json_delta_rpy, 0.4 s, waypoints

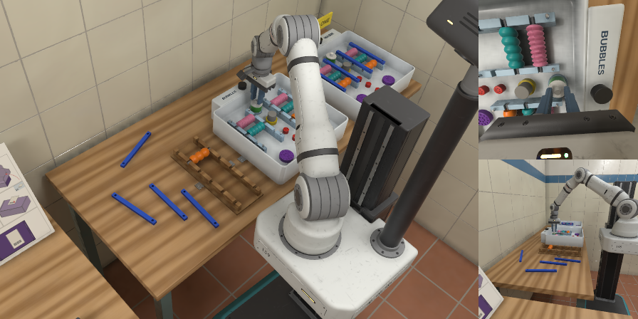R -250 -546 93, 1 0 -100, 8 -100 0, 22. Base. Camera 712 370 1255, -47 -47 -75, -76 65 7

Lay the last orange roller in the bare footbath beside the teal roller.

{"arm": {"position": {"x": 70.2, "y": 12.7, "z": 25.7}, "grip": 0.40}, "base": {"forward": 0.2, "left": 0.0, "turn_left": 0.0}}
